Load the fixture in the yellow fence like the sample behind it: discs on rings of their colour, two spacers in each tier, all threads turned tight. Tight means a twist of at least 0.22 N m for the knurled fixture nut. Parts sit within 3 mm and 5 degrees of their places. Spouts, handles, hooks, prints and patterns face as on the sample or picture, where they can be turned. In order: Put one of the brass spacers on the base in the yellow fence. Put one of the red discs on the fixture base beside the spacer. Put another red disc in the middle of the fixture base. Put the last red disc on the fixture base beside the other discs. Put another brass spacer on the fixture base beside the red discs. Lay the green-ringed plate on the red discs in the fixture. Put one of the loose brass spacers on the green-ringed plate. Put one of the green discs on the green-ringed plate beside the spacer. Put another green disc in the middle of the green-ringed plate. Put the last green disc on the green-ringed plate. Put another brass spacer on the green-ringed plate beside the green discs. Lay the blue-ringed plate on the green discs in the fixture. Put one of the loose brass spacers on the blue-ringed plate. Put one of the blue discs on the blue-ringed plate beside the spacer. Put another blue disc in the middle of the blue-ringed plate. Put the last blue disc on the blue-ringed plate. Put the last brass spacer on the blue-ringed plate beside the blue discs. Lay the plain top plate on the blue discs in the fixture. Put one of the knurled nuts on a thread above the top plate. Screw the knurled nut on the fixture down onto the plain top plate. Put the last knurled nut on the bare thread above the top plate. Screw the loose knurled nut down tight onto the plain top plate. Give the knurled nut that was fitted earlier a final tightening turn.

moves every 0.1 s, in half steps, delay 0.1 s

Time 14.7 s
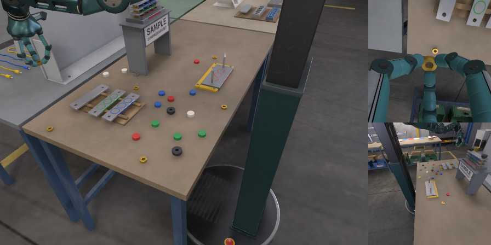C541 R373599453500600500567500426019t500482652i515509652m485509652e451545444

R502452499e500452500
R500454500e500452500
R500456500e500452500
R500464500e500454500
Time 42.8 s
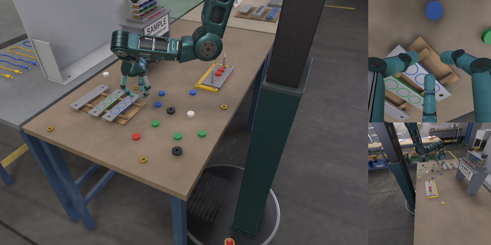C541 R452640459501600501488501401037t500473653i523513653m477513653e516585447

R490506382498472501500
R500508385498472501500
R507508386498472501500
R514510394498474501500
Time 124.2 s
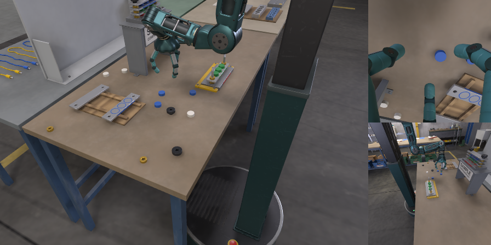C541 R479634493501600500450500413080t500452653i541524652m458524653e530580449

R396512449501464502500
R398512444499466503500
R401512441498468501500
R403514436498470501500
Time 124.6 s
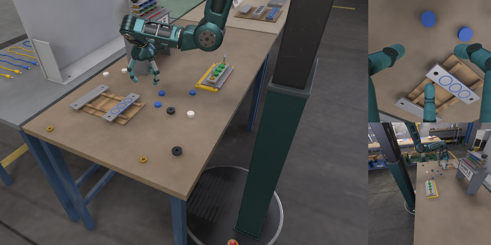C541 R457636482501600500474500403080t500452653i541524652m458524653e518578450

R407514432498472501500
R410516431499472503500
R419518432501474502500
R439518444501482502500
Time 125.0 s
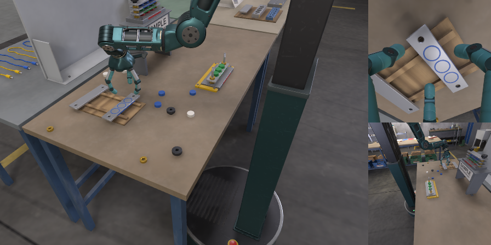C541 R438640468501600500494500400080t500452653i541524652m458524653e504574448

R459516460498488501500
R480510480498494501500
hold
hold
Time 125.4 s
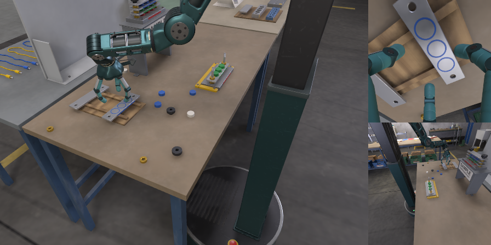C541 R431643461501600500502500400080t500452653i541524652m458524653e495570445

R503500501
hold
hold
R500512500
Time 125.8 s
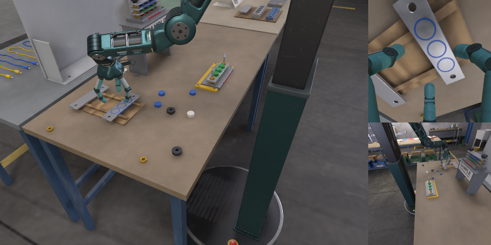C541 R431643461500600500502500400080t500452653i541524652m458524653e495570445

R501524502
R501534502
R501536502t500503500i498499500m502499500
R500532500t500505500i496497500m504497500
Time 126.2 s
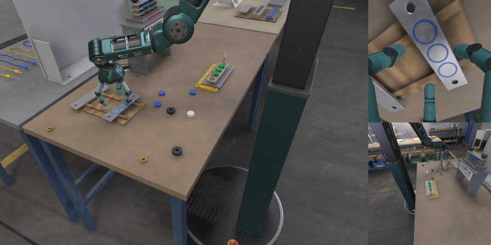C541 R431648461501600500502500400080t500452653i541524652m458524653e494569445

R500522500t500505500
R500512500t500505500i496497500m504497500
Rt500505500i499500500m504497500
Rt500505500m504497500
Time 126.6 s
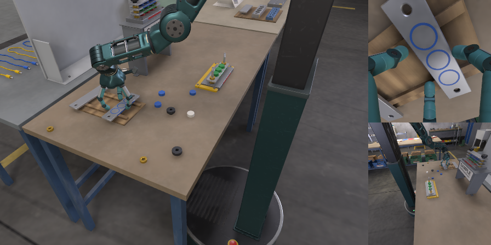C541 R431652461501600500502500400070t500458653i538522653m463521653e492568445

Rt500506500m505497500
Rt500506500m505497500
R500502500t500506500m505497500
R500506500t500506500m505497500
